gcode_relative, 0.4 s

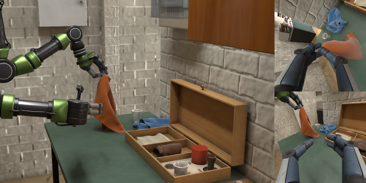R 416 -38 210, 69 69 -21, 71 -70 0, 34, tips 0 -26 145, 12 25 147, -12 25 146. L 547 282 282, 76 21 -61, -47 -47 -75, 0, tips 0 4 145, 12 -6 149, -12 1 145. Base. Camera 101 -1365 586, 34 91 -23, 94 -35 0

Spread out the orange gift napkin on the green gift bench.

T1 G91 G1 X0.0 Y0.0 Z0.0 A0.0 B0.0 C0.0 S34.3
T2 G91 G1 X-2.3 Y-6.4 Z5.4 A1.0 B-0.3 C-2.0 S0.0
